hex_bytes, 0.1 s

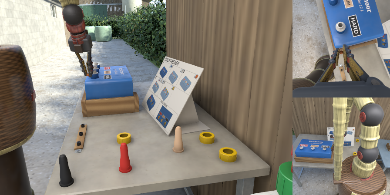R -288 207 1126, 2 92 39, 100 0 -5, 13. Camera 1197, -1 29 96, 100 4 0

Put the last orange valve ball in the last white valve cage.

8F47F87F88287E67B0EE9
